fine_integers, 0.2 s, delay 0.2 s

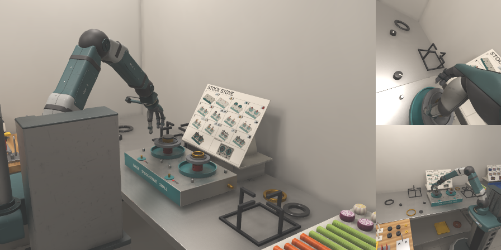R 394 -527 186, 0 0 -100, 51 -86 0, 66, tips 15 6 124, 24 87 125, 7 87 125. Base. Camera -1035 274 695, 79 -54 -29, -56 -83 1
39363,-52681,18610,30274,8320,46,6603,1503,624,12424,2415,8730,12539,686,8723,12540,0,0,0

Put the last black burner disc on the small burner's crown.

47320,-46228,16461,29481,10791,16,6652,1507,586,12423,2413,8753,12538,683,8746,12542,-27,0,3
